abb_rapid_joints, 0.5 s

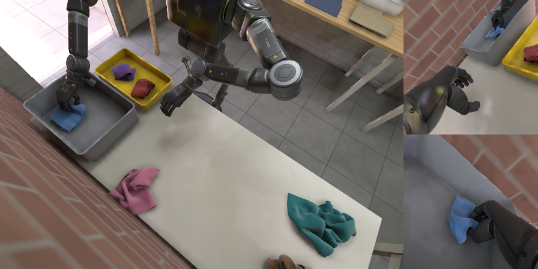R joints 80 39 -116 72 31 -27 82, 632 -277 36, 18 0 -98, 98 1 18, 10, tips 13 37 123, 21 62 125, 4 63 125, -13 61 122, -27 63 109. L joints 96 55 -123 138 21 -56 87, 373 139 148, 14 -6 -99, -91 38 -15, 50, tips 15 -14 124, 21 -79 125, 4 -79 125, -13 -80 122, -27 -82 110. Torso joints 351. Base. Camera 709 492 892, -38 -20 -90, -60 80 7
T_ROB_R: MoveAbsJ [80.2,39.5,-116.2,72.0,31.0,-27.3,82.4], vmax, fine, tool0;
T_ROB_R: g_MoveTo 10.3;
T_ROB_R: Set_thumb [12.9,37.1,122.8];
T_ROB_R: Set_index [21.0,61.8,124.7];
T_ROB_R: Set_middle [4.2,62.9,125.0];
T_ROB_R: Set_ring [-12.9,61.4,122.1];
T_ROB_R: Set_little [-27.4,63.0,109.3];
T_ROB_L: MoveAbsJ [96.4,54.9,-123.1,137.6,20.7,-55.9,87.3], vmax, fine, tool0;
T_ROB_L: g_MoveTo 49.8;
T_ROB_L: Set_thumb [14.6,-14.4,124.1];
T_ROB_L: Set_index [21.4,-79.2,125.2];
T_ROB_L: Set_middle [3.6,-79.3,125.1];
T_ROB_L: Set_ring [-12.9,-79.7,121.6];
T_ROB_L: Set_little [-27.1,-81.8,109.5];
Set_torso [350.6];
Set_base [0.0,0.0,0.0];

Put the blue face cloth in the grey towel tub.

T_ROB_R: MoveAbsJ [81.9,39.9,-118.1,73.7,35.4,-27.9,79.9], vmax, fine, tool0;
T_ROB_R: g_MoveTo 36.5;
T_ROB_R: Set_thumb [15.6,21.2,124.5];
T_ROB_R: Set_index [21.1,75.3,125.6];
T_ROB_R: Set_middle [4.1,74.9,125.1];
T_ROB_R: Set_ring [-12.8,71.6,121.3];
T_ROB_R: Set_little [-27.4,74.2,109.3];
T_ROB_L: g_MoveTo 50.0;
T_ROB_L: Set_thumb [14.7,-14.2,124.1];
T_ROB_L: Set_index [21.3,-79.4,125.2];
T_ROB_L: Set_middle [3.7,-79.4,125.1];
T_ROB_L: Set_ring [-12.8,-79.9,121.6];
T_ROB_L: Set_little [-27.1,-81.9,109.5];
